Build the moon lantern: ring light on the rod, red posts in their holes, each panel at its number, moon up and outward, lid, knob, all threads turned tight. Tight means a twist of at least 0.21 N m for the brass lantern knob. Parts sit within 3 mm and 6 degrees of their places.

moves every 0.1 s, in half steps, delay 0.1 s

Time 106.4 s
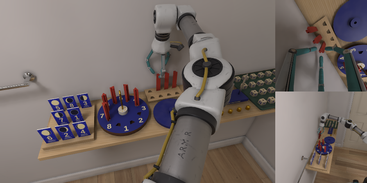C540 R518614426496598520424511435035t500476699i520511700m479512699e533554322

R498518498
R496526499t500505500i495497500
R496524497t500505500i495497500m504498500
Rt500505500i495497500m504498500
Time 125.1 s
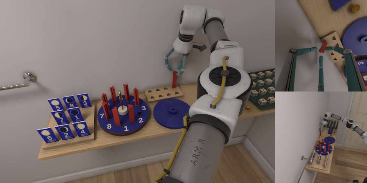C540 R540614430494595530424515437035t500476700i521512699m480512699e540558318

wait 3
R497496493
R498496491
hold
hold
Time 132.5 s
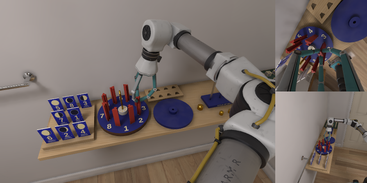C540 R493617383475597500539510409009t500491699i508505698m488507699e555559306

R498500498t500500501i500500501m500500501
Rt500499500i501500500m499500500
Rt500499499i501501499m499501499
Rt500499499i501501499m499501499
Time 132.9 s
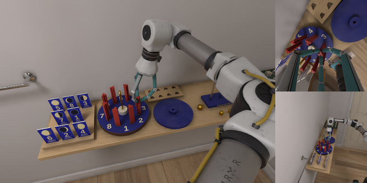C540 R493617383475597500539511409013t500489700i510506699m486508700e555559306

Rt500498500i502501500m498501500
R498490498t500489500i508504500m493504500
R498482498t500490500
R496464497i506504500m497502500
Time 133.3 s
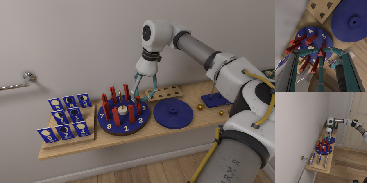C540 R493617383475597500539510409025t500481699i515509699m481511699e555560306

R493448496500502500500i503502501m501500501
R478424496498510498500
R456410493495520497500m501499500
R416422489491540492500e446452534
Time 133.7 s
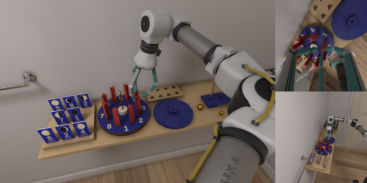C540 R491609383475597501537510408032t500478699i519511699m481512700e554557307

R380454486486558487500e432450541
R352492484485572485500e414452552
R338516483485580485500
R336530483487582483500
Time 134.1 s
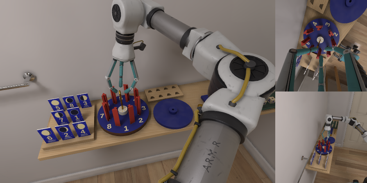C540 R472602381482598500505501400032t500478699i519512700m481511699e544549313

R334536482489584483500
R336538483493584484500
R338538483495584485500
R350534484497578487500
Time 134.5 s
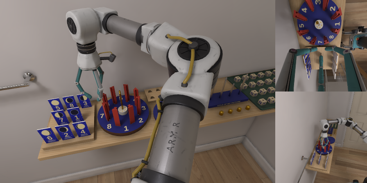C540 R445608379492600500458497409032t500478699i519512700m481511699e524543323

R366530485498568487500e370488528
R400528488500552492500e402496519
R435524491499534494500e432500513
R469514494500518498500
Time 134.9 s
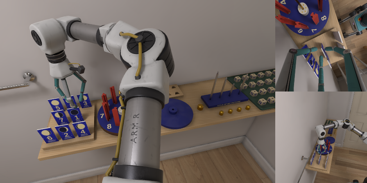C540 R425614377500600500428500431032t500478699i519512700m481511699e502541328

R489506496500508500500
hold
R498498498
hold
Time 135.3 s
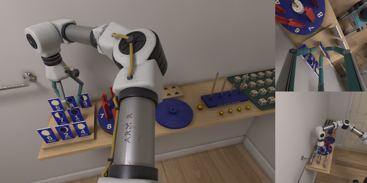C540 R422615377500600500424500435032t500478699i519512700m481511699e498541329

hold
R495500495
R493504493
hold
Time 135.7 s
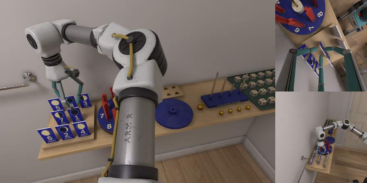C540 R422616377500600500424500435032t500478699i519512700m481511699e498541329

R495502495
hold
hold
R498506498t500504500i496497500m504498500
R498512498
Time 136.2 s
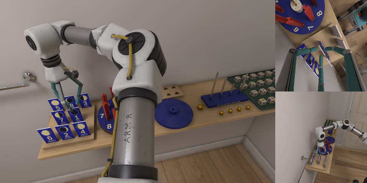C540 R421617377500600500424500435031t500478699i519511700m481511699e497541329

R498520498i496497500m504498500
R498520498t500504500i496498500m504498500
Ri496498500m504498500
R498506498t500504500i496498500m504498500
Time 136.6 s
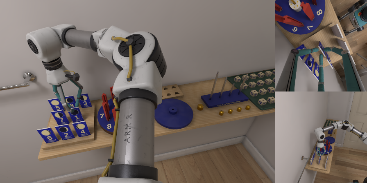C540 R421620377500600500424500435019t500484699i514508700m487508699e497542330

Rt500504500i496498500m504498500
Ri496498500m504498500
Rt500504500i496497500m504498500
Rt500504501i496497500m504497500
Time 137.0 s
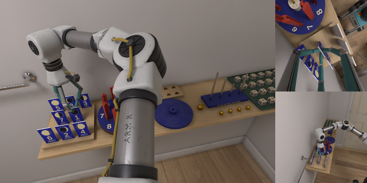C540 R421621377500600500424500435009t500488699i509505700m491505699e497543330

Ri499500500m499500500
R499496496t500505500i500500499m499501500
R498488498t500506499
R498474498t500505498i492495497m507497498
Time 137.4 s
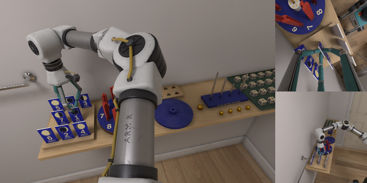C540 R421620377500600500424500435006t500493700i509506700m491505700e497543330

R498458498t500509495i481489492m516491493
R499444496t500516492i472484486m524486488
R499422496t500518492i471483485m523488488
R498404498t500517493i473483486m523488488
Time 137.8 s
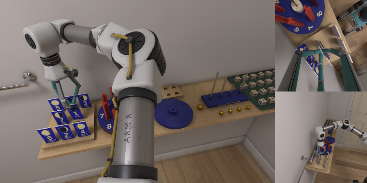C540 R421614377500600500424500435000t500495698i507505699m495501698e497541329

R498394498
R499400496m523488489
R499418496
R498440498
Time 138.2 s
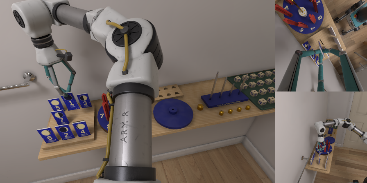C540 R421598377500600500424500435000t500495698i506505699m495501698e495535327

R498466498t500518493i475484487
hold
hold
hold
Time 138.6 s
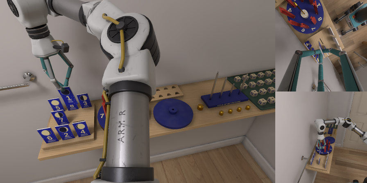C540 R421592377500600500424500435000t500495698i507505699m495501698e494532326

R498496498
hold
R509496496
R528494493500498500500
R559490490498496500500
R595484487496492501500e582498486
R624482482494490501500
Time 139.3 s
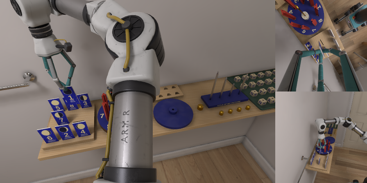C540 R425591376500600500425500434000t500495698i506505699m495501698e498532325

R647478479493488503500
R658476477493486503500
R662476478493486503500
R653480478494486501500
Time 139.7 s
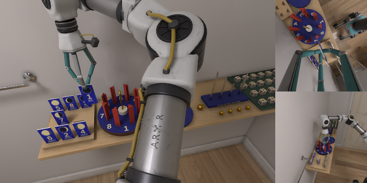C540 R448588373499600497429497430000t500495698i506505699m495501698e517532320

R637486479494488501500
R606500483494492499500e570520469
R568518489496494499500e547518479
R532526492
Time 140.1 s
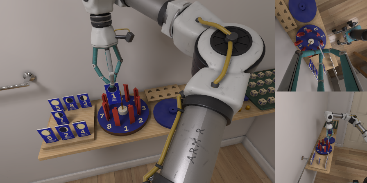C540 R472586370497600493434493425000t500495698i506505699m495501698e535536313

R509520496
hold
hold
R498496498
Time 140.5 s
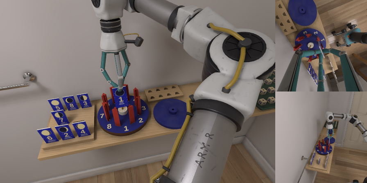C540 R476590369498600492435493424000t500495698i506505699m495501698e538537312

hold
hold
R498498498
R498500498
hold
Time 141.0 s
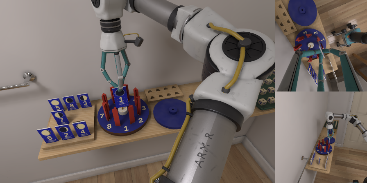C540 R476590369498600492435493424000t500495698i506505699m495501698e538537312

R498500498
R498502498
R498502498
R498502498
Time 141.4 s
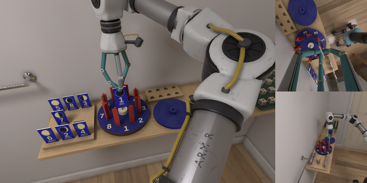C540 R476591370498600492435493424000t500495698i506505699m495501698e538538312

hold
hold
hold
R499514496
R499532496
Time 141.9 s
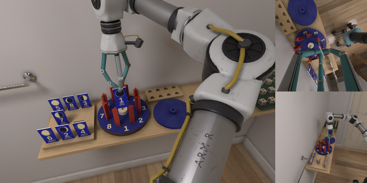C540 R476591370498600492435493424000t500495698i506505699m495501698e538538312

R499552496
R500564498
R498570498
R498572498
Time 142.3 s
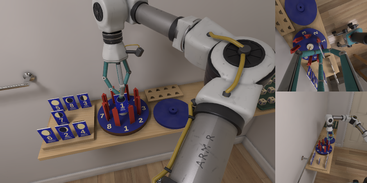C540 R477600370498600492435493424000t500495698i506505699m495501698e540541313

R498570498
R499566496
R499550496
R499534496
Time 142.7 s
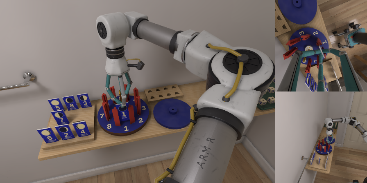C540 R477612370498600492435493424000t500495698i506505699m495501698e542546313

R498516498
R498506498
hold
hold
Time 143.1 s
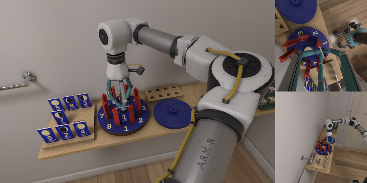C540 R477616369498600492435493424000t500495698i506505699m495501698e543548314

hold
R498498498t500513495i481487491m518491492
R498500498t500505499i493496498m506497498
Rt500499500i501500500m499500500
R498498498t500499500i501501500m499501500
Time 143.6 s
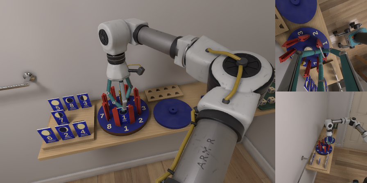C540 R477616370498600492435493424001t500495699i507506700m494501698e543548314

R498492498t500498499i501500499m499501499
R498484498t500498500i501501500m499501500e496490499
R495470495t500494500i504502499m495503500
R485460493t500488501i510505500m490507501
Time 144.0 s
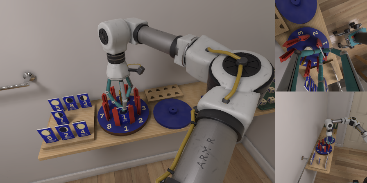C540 R477615370498600492435493424006t500492698i509507700m492502698e542548314

R456462485502504498500t500488501i509504500m490507501
R425476477502506498500t500492501m493505501
R390490467504508499500
R367502461504510499500m499502500
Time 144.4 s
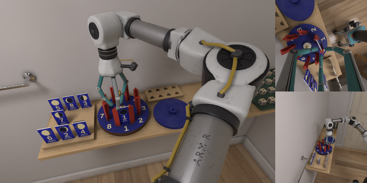C540 R469610367499600493434494425030t500479699i519511699m482510699e539544314

R356508456506510499500m499501500e417476536
R350510455507512497500
R350510455506512499500
R352510455506512499500
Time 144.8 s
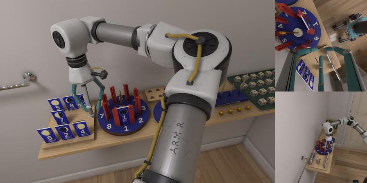C540 R445611361500600497429497430031t500478700i519512699m481511699e526540320

R364510458504510501500
R379510463504508499500
R408512471504506501500
R439514479e453498509
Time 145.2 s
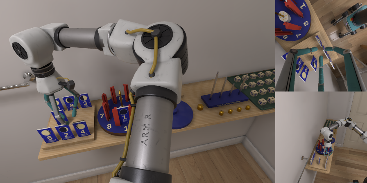C540 R423614355501600499425500434031t500478700i519512699m481511699e508537325

R470510488
hold
hold
hold
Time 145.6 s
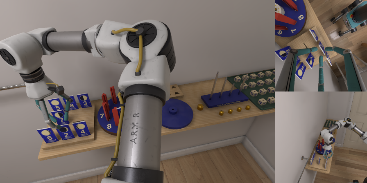C540 R417615354500600500424500435031t500478700i519512699m481511699e502536326

R500510500t500503500i498498500m502499500
R498520498t500505500i496497500m504498500
R498528498t500505500
R498524498t500505500i496498500m504498500
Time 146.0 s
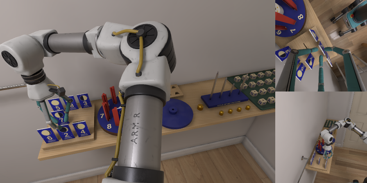C540 R417618354500600500424500435024t500482700i516509699m483510699e502537327

R498516498t500505500i496498500m504498500
Rt500505500i496498500m504498500
Rt500505500i496497500m504498500
Rt500505500i496497500m504498500
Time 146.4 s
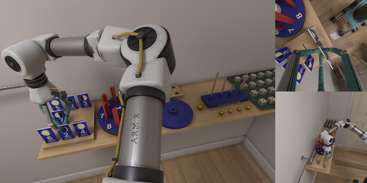C540 R417621354500600500424500435013t500489699i511507699m488507699e502538327

Rt500505500i496497500m504498500
Rt500505500i496498500m504498500
Rt500500499i500500499m504498500
R498496498t500499499i500500499m504498500
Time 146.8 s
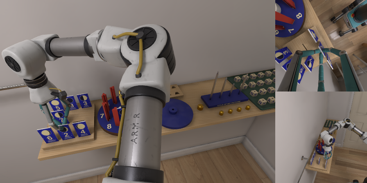C540 R417621354500600500424500435005t500493700i509505700m492505699e502538327

R498486498t500499500m504497500
R500474498m501499500
R499458496t500507497i490494496m509495495
R499446496t500515493i480489491m518490490
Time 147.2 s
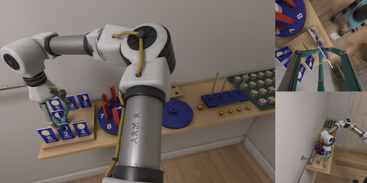C540 R417618354500600500424500434004t500492700i510506700m495503700e502538327

R498424498500502500500t500519491i474485487m524487486
R498404498i475486488m523487488
R498394498
R499398496
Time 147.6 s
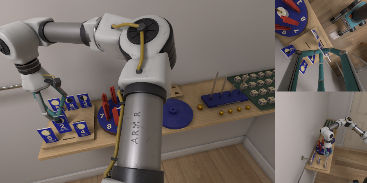C540 R417606354500600500424500435000t500495697i508504699m496502698e502534325

R498418498
R498440498
R498466498e491486494
hold
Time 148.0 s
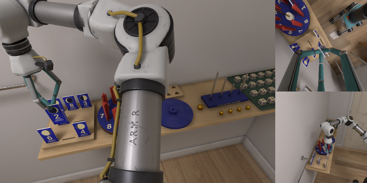C540 R417593354500600500424500435000t500495697i508504699m496502698e501528323

hold
hold
hold
hold
hold
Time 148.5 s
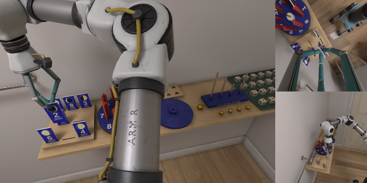C540 R417592354500600500424500435000t500495697i508504699m496502698e500527322

R514496501500494500500
R533494509500488500500
R563492519500480500500
R589490526498472498500
R613486535498464498500
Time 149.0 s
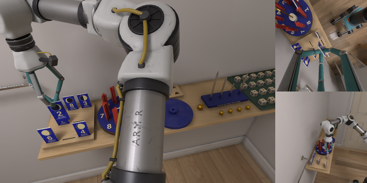C540 R422591355500600500428500431000t500495697i508504699m496502698e504528322

R628484541498460498500
R638482544498456498500e590522480
R642484545498456498500
R642482545498454498500
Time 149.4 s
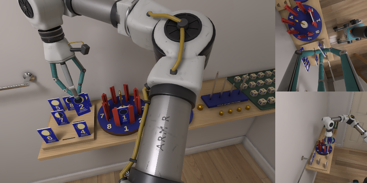C540 R442589362501600499444500417000t500495697i508504699m496502698e519531319

R642484545496454497500
R640482545496454497500
R636484544498456498500
R623490539498460498500e547518479
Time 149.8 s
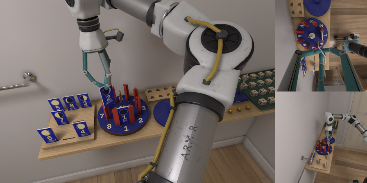C540 R467587370502600497468498405000t500495697i508504699m496502698e531536315

R602500531498466498500
R567514520498476498500
R536526512
R514524503
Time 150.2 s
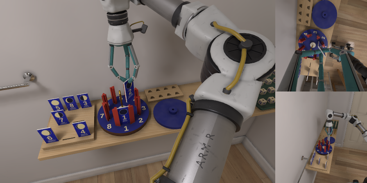C540 R485587376503600497488497401000t500495697i508504699m496502698e538538312

hold
hold
hold
hold
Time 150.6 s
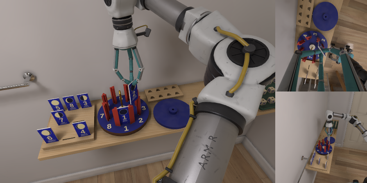C540 R487590377503600497490497401000t500495697i508504699m496502698e540540312

R496498497
R494498499
R494500499
R496500497
R499502496
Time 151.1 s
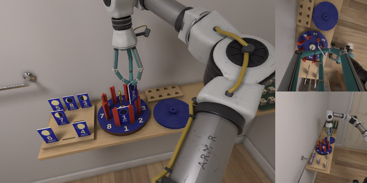C540 R487590377503600497490497401000t500495697i508504699m496502698e540540312

R499502496
R498502498
hold
hold
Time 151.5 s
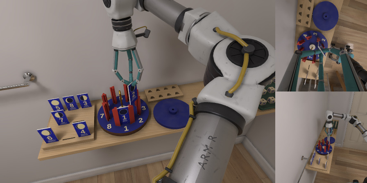C540 R487591377503600497490497401000t500495697i508504699m496502698e540540312

hold
R499514496
R499532496
R499552496
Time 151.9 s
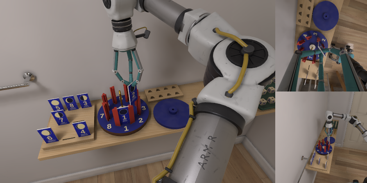C540 R487592377503600497490497401000t500495697i508504699m496502698e540541312

R498564498
R498570498
R498572498
R498570498e515526499
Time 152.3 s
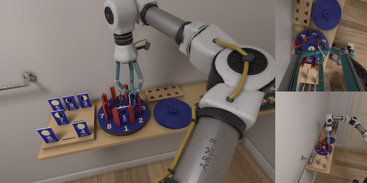C540 R487604377504600497490497401000t500495697i508504699m496502698e542545313

R498564498
R499550496
R499534496
R499518496
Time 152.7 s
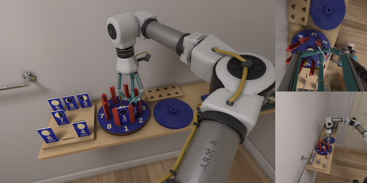C540 R487614377503600497490497401000t500495697i508504699m496502698e544549313

R498506498
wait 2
R498498498t500516493
Rt500508496i484491492m514492492
R498500498t500494500i499500498m497502499
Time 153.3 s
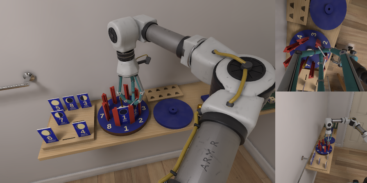C540 R487616377503600497490497401000t500495697i508504699m496502698e544550313

R498498498t500484502i510506501m486509501
R498492498t500484502i512508501m484510502
R498482498t500489502i511507502m487508502
R496466497i504503501m495503501
